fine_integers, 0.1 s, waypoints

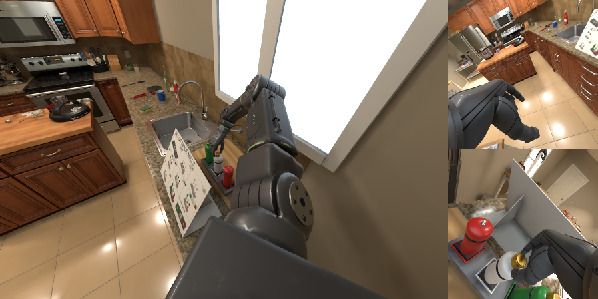R 356 -571 1094, 0 0 -100, 39 92 0, 17, tips 13 19 105, 13 60 106, 5 37 62, -8 33 55, -18 33 50. L 427 345 1253, -9 -24 -97, -94 34 0, 37, tips 12 -5 104, 13 -73 106, 5 -37 62, -9 -34 55, -18 -33 50. Base. Head -65 42. Camera 89 -77 1620, 31 -68 -67, -91 -42 0
35608,-57110,109434,6300,30764,45,1740,1299,1867,10465,1265,6034,10562,512,3700,6150,-793,3341,5474,-1759,3265,4955,42686,34543,125302,16781,-23901,2137,3669,1226,-533,10446,1291,-7251,10558,548,-3674,6244,-867,-3393,5545,-1823,-3303,5005,0,0,0,-11343,7269

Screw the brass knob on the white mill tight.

35545,-56993,109508,5686,30898,110,1753,1324,1901,10462,1259,5848,10556,504,3713,6176,-802,3357,5377,-1739,3252,4949,42586,34616,125306,16771,-23895,2160,3757,1224,-462,10446,1290,-7324,10557,470,-3619,6225,-869,-3395,5555,-1799,-3305,5009,1,-8,5,-11268,7269
